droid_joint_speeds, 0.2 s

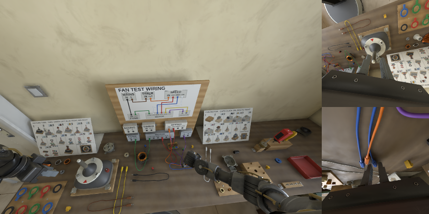R joints 19 27 -64 82 12 -85 109, 451 -316 22, 27 -51 -81, 88 47 0, 17. L joints 110 89 -114 138 -76 -7 110, 326 449 352, 17 -10 -98, 47 88 0, 28. Torso joints 922. Base. Camera 133 -6 865, 74 -6 -67, -7 -100 0

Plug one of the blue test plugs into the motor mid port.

[0.00, -0.03, -0.03, -0.05, 0.02, 0.02, 0.02, 0.85, 0.00, 0.00, 0.00, 0.01, 0.00, 0.00, 0.01, 0.75, 0.000, 0.000, 0.000, 0.00]
